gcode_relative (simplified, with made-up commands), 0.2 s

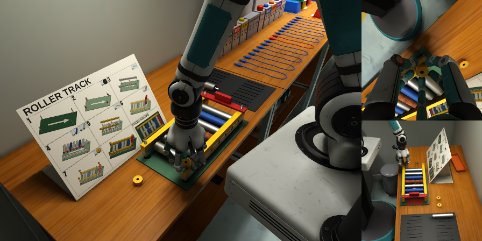R 352 149 83, 0 0 -100, 99 11 0, 36, tips 0 -26 146, 25 -8 146, 15 21 147, -15 21 147, -25 -8 147. Base. Camera -41 501 662, 60 -50 -63, -65 -76 -1

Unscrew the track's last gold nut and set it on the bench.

G91 G1 X-0.4 Y-0.5 Z0.4 A-0.1 B0.0 C-23.2 S33.1
M100 (thumb) 0.0 1.7 0.0
M100 (index) -1.4 -0.1 0.0
M100 (middle) -1.6 -2.6 0.0
M100 (ring) 1.9 -2.5 -0.1
M100 (little) 3.4 1.5 0.0
